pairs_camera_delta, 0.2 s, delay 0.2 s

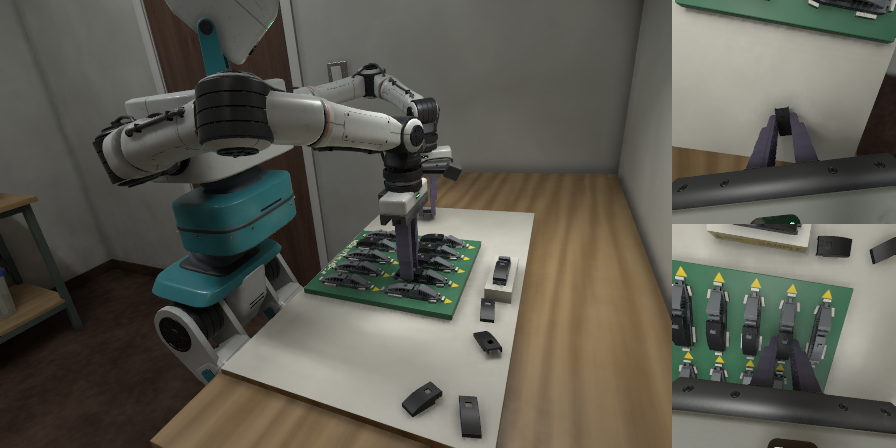R 141 88 757, 13 92 37, -47 39 -80, 20. L 244 -37 1056, 13 92 37, -98 5 22, 20. Base. Camera 426, -12 -92 -37

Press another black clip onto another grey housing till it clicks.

R: position x=+1 y=+8 z=+2 rotation rx=+0.2 ry=-0.1 rz=+0.3 grip=-20 | L: position x=-2 y=-24 z=-10 rotation rx=+0.1 ry=-0.1 rz=+0.2 grip=-20 | base forward=+0 left=+0 turn_left=+0.0
